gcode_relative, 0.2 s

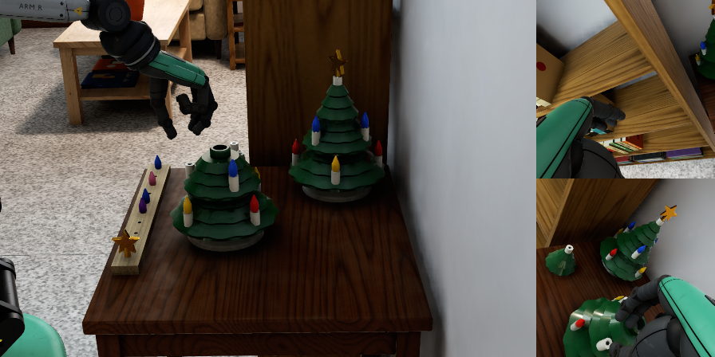R 439 -425 179, 1 -1 -100, 99 14 1, 23, tips 15 28 125, 24 66 125, 6 66 125, -10 39 64, -21 39 59. L 490 -84 323, 0 0 -100, -100 0 0, 96, tips 15 12 123, 21 -106 124, 4 -106 125, -13 -107 122, -28 -104 102. Camera 169 -1526 605, 31 85 -42, 93 -36 -3

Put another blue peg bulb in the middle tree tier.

T1 G91 G1 X-21.4 Y36.1 Z-16.0 A-0.5 B0.0 C3.3 S23.1
T1 M100 (ring) 0.1 1.1 1.7
